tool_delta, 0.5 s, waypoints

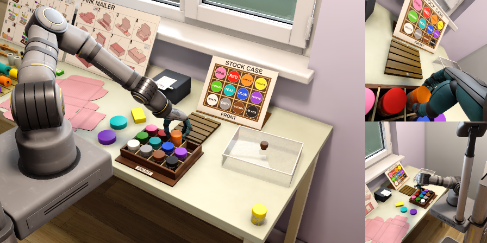R -2 828 1085, -2 100 1, 96 2 28, 33, tips 13 14 104, 18 60 105, 3 60 105. Base. Camera 894, 1 58 81, 100 -2 0

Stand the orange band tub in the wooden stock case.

R499500517500500500485t501509498i500495499m500497499 B500500500
